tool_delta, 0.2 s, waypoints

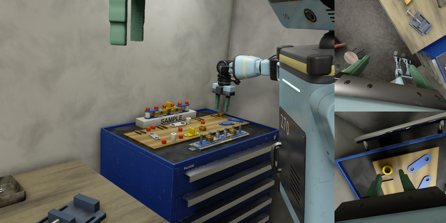R 300 403 1631, -1 100 0, 67 0 -74, 47. L -55 20 497, 0 100 0, 11 0 99, 110. Base. Camera 1418, 1 26 97, 100 -6 0

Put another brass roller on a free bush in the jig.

R506493507501501500500 L500500500 B500500500
